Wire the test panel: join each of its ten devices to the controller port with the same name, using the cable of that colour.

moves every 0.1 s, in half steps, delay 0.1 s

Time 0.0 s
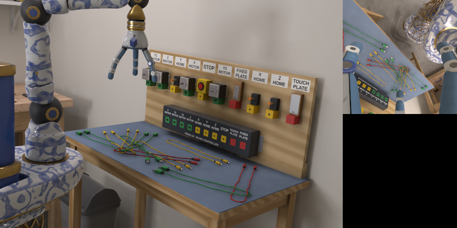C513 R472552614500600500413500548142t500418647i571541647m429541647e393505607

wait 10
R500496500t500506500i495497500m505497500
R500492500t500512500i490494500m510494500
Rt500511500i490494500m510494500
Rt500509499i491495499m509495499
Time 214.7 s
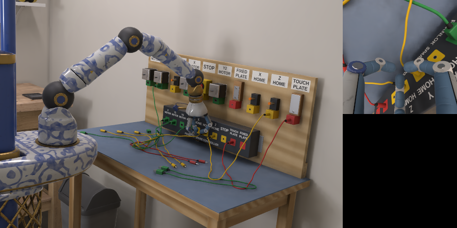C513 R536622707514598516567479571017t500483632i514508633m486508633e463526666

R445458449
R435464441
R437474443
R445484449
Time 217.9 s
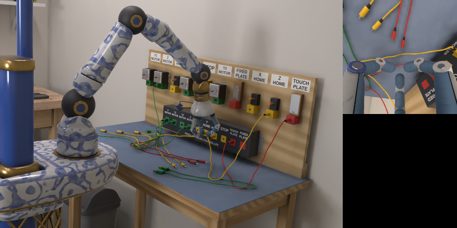C513 R540613662514598514571480568017t500483632i514508633m486508633e468507627

R492518514494558509500
R492522514493564511500
R492524517494568513500
R492524517496566512500
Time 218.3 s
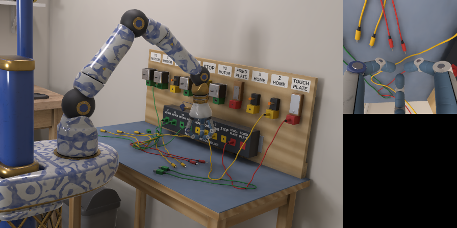C513 R538617665510599503595489528017t500483632i514508633m486508633e469510635

R492522517498564513500
R491522515500558512500
R492522514501548509500
R492522514500528504500
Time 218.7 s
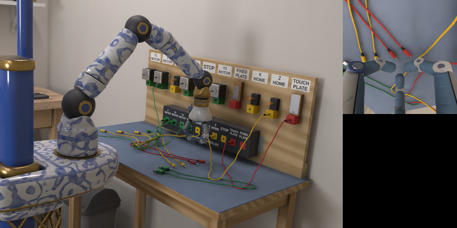C513 R536622669501600500599499483017t500483632i514508633m486508633e471515643

R493520511501512502500
R494512506500504500500
hold
hold
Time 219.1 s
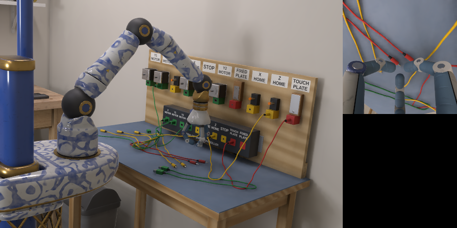C513 R534626671500600500596500474017t500483632i514508633m486508633e473517645

hold
R500500500
hold
R499506503
R499516503500498500500
R498526504500496500500
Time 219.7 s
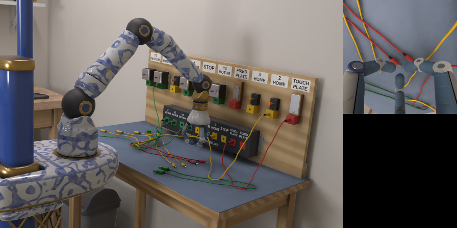C513 R534626671500600500597500474017t500483632i514508633m486508633e473517646

R498536504500494500500
R499544506500494500500
R499548506500494500500
R498546504
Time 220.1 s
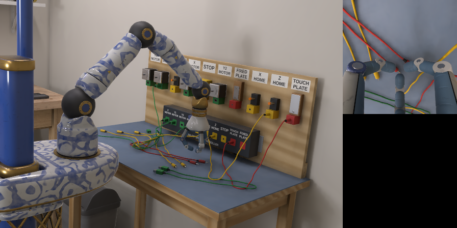C513 R534634672500600500597500478017t500483632i514508633m486508633e475521648

R497540502
R498532501
R500524500
R500514500
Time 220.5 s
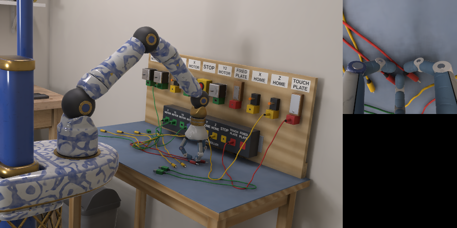C513 R534643673500600499598500479017t500483632i514508633m486508633e479525650

hold
Rt500500502
hold
hold
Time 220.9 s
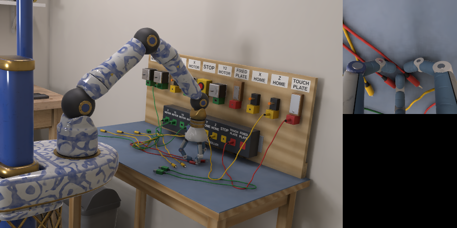C513 R533644673500600500598500479017t500483631i514508633m486509633e479526650

Rt500498502i495497500m504497500
hold
R502506499500500500500m505497500
Ri495497500m505497500
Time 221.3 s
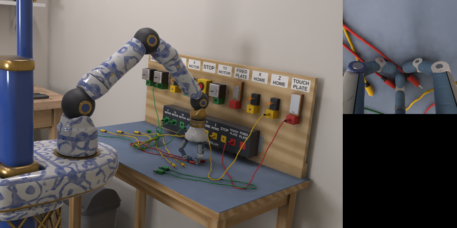C513 R533644673500600500598500479013t500483631i511506633m488507633e479526650

Ri495497500m505497500
Rm505497500
Rt500499501i495497499m505497499
Ri498500499m506497499
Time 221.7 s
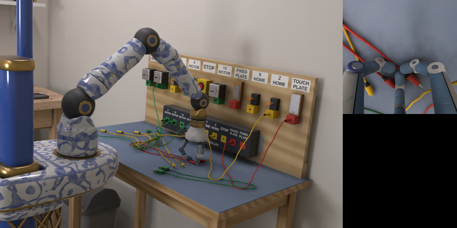C513 R534644673500600500598500479008t500483632i508504634m492504634e479525650

Rm506497499
Rt500502500i495498497m505498497
Rt500505499i491496494m508496494
Rt500507497i488495491m510495491
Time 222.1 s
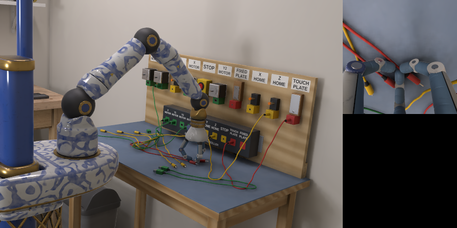C513 R534644672500600500598500479007t500482632i509503634m494503634e479525650

hold
hold
hold
hold
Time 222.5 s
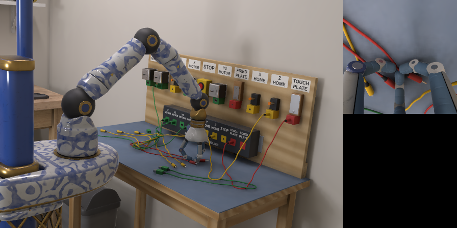C513 R534644673500600500598500479006t500483631i508503633m493503633e479526650

R500498500
R500490500
R500482500t500506497
R500476500t500504498i491497495m508497495
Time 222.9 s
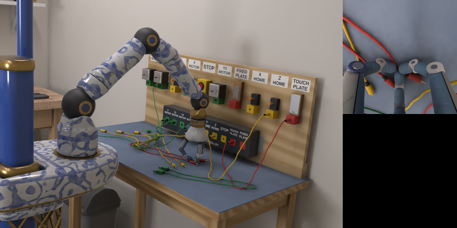C513 R534643673500600500598500479005t500484632i508502633m493502632e479525650

R500472500t500502499i494498497m506498497
R500468500
R500462500
R500460500i493498496m507498496
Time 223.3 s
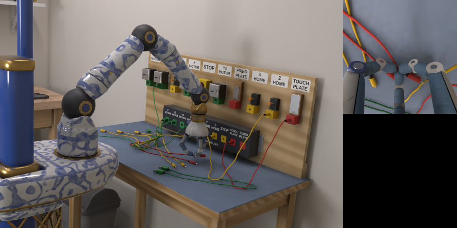C513 R534638673500600500598500479005t500484632i508502633m493502633e477522649

R501464502
R500472500
R500484500t500503499i492498496m507497496
Rt500503498i492498495
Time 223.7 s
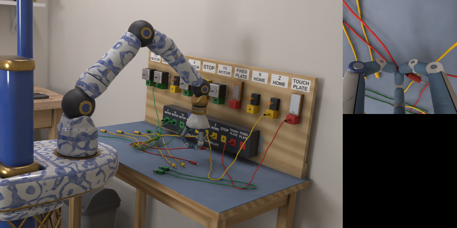C513 R534630673500600500598500479005t500484632i508502633m493502633e474519647

Rm508497495
R500500500t500504498i491497495
hold
R502498499500498500500
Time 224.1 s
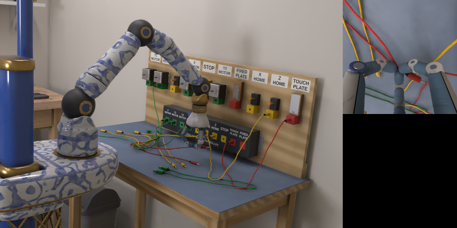C513 R534629673500600500598500479004t500484632i507502634m493502633e473519647

R507490493500484500500m509497494
R514482484501468497500i491497494
R523476476501454497500t500504497
R532472468501444497500t500505497i490497494m510496494
